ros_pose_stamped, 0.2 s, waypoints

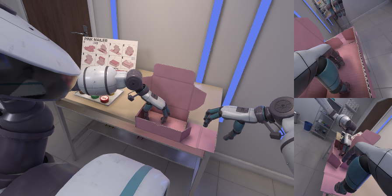R 650 -343 918, 6 30 -95, 18 94 31, 76, tips 21 10 153, 30 106 155, 6 106 154. L 698 -44 823, 2 0 -100, -30 96 0, 59, tips 21 -18 153, 30 -98 155, 5 -97 155. Base. Camera 43 -249 1445, 76 30 -58, 39 -92 4
right_pose: {position: {x: 0.6504, y: -0.3426, z: 0.9178}, orientation: {x: 0.094, y: 0.984, z: 0.154, w: 0.016}}
right_gripper: {position: 0.0762}
right_thumb: {thumb_x: 0.0213, thumb_y: 0.0098, thumb_z: 0.1535}
right_index: {index_x: 0.0301, index_y: 0.1065, index_z: 0.1550}
right_middle: {middle_x: 0.0055, middle_y: 0.1062, middle_z: 0.1543}
left_pose: {position: {x: 0.6985, y: -0.0437, z: 0.8233}, orientation: {x: -0.150, y: 0.989, z: -0.001, w: 0.010}}
left_gripper: {position: 0.0593}
left_thumb: {thumb_x: 0.0209, thumb_y: -0.0182, thumb_z: 0.1534}
left_index: {index_x: 0.0302, index_y: -0.0984, index_z: 0.1545}
left_middle: {middle_x: 0.0055, middle_y: -0.0975, middle_z: 0.1548}
base: {forward: 0.0000, left: 0.0000, turn_left: 0.000}

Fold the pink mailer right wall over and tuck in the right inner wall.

right_pose: {position: {x: 0.6514, y: -0.3424, z: 0.9161}, orientation: {x: 0.091, y: 0.983, z: 0.158, w: 0.008}}
right_gripper: {position: 0.0768}
right_thumb: {thumb_x: 0.0213, thumb_y: 0.0095, thumb_z: 0.1534}
right_index: {index_x: 0.0301, index_y: 0.1066, index_z: 0.1550}
right_middle: {middle_x: 0.0055, middle_y: 0.1066, middle_z: 0.1543}
left_pose: {position: {x: 0.6984, y: -0.0428, z: 0.8113}, orientation: {x: -0.150, y: 0.989, z: -0.010, w: 0.009}}
left_gripper: {position: 0.0606}
left_thumb: {thumb_x: 0.0232, thumb_y: -0.0176, thumb_z: 0.1534}
left_index: {index_x: 0.0305, index_y: -0.0982, index_z: 0.1538}
base: {forward: 0.0000, left: -0.0001, turn_left: 0.000}
